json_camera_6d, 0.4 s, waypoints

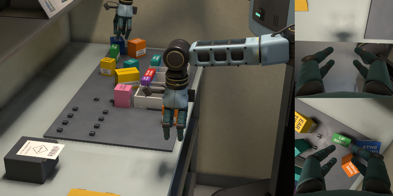R -113 -277 2081, -16 90 40, -27 -43 86, 37, tips 19 -27 132, 19 26 131, -19 27 131, -19 -27 131. L 77 87 1334, 0 90 44, 18 -43 88, 49, tips 19 32 131, 19 -32 131, -19 -32 131, -19 32 131. Base. Camera 810, 0 -89 -45
{"right": {"position": [-0.113, -0.277, 2.081], "rotation": [-0.950, -0.033, -0.311, -0.267, -0.431, 0.862], "gripper": 0.037, "thumb": [0.019, -0.027, 0.132], "index": [0.019, 0.026, 0.131], "middle": [-0.019, 0.027, 0.131], "ring": [-0.019, -0.027, 0.131]}, "left": {"position": [0.077, 0.087, 1.334], "rotation": [-0.983, -0.083, 0.165, 0.184, -0.433, 0.882], "gripper": 0.049, "thumb": [0.019, 0.032, 0.131], "index": [0.019, -0.032, 0.131], "middle": [-0.019, -0.032, 0.131], "ring": [-0.019, 0.032, 0.131]}, "base": [0.000, 0.000, 0.000]}

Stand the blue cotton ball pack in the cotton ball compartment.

{"right": {"position": [-0.115, -0.275, 2.075], "rotation": [-0.950, -0.030, -0.312, -0.269, -0.434, 0.860], "gripper": 0.037, "thumb": [0.019, -0.027, 0.132], "index": [0.019, 0.026, 0.131], "middle": [-0.019, 0.027, 0.131], "ring": [-0.019, -0.026, 0.131]}, "left": {"position": [0.076, 0.093, 1.330], "rotation": [-0.983, -0.081, 0.164, 0.183, -0.438, 0.880], "gripper": 0.049, "thumb": [0.019, 0.032, 0.131], "index": [0.019, -0.033, 0.131], "middle": [-0.019, -0.032, 0.131], "ring": [-0.019, 0.032, 0.131]}, "base": [-0.011, -0.016, -0.039]}
